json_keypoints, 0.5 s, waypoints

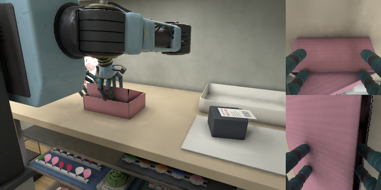R 417 -12 954, 31 0 -95, -95 -1 -31, 67, tips 19 -42 131, 19 41 131, -19 41 131, -19 -42 131. L 451 147 926, 1 -59 -81, 100 0 1, 79, tips 19 48 131, 19 -47 131, -19 -48 131, -19 49 131. Base. Camera -280 -494 1223, 85 40 -33, 43 -90 1
{"right": {"points": [380.7, -11.9, 1068.7, 458.8, -11.2, 967.7, 375.9, -11.9, 941.2], "thumb": [19.0, -42.0, 130.9], "index": [18.6, 41.2, 131.1], "middle": [-18.6, 41.4, 131.1], "ring": [-18.6, -42.1, 130.9]}, "left": {"points": [450.6, 217.7, 1023.0, 500.8, 146.6, 926.7, 401.6, 147.1, 925.7], "thumb": [18.5, 48.0, 130.8], "index": [18.6, -47.4, 130.9], "middle": [-18.6, -47.7, 130.8], "ring": [-18.6, 48.7, 130.8]}, "base": [0.0, 0.0, 0.000]}

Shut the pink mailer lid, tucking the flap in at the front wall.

{"right": {"points": [406.3, -12.5, 1063.1, 448.8, -11.7, 945.1, 376.1, -12.6, 941.4], "thumb": [18.5, -40.9, 131.4], "index": [18.6, 39.1, 131.8], "middle": [-18.6, 38.5, 131.7], "ring": [-18.6, -40.9, 131.0]}, "left": {"points": [450.8, 216.0, 1018.0, 500.1, 145.9, 920.5, 400.8, 146.4, 920.5], "thumb": [18.5, 48.2, 130.8], "index": [18.6, -47.7, 130.8], "middle": [-18.6, -47.2, 131.2], "ring": [-18.6, 45.8, 131.3]}, "base": [0.0, -0.1, 0.000]}
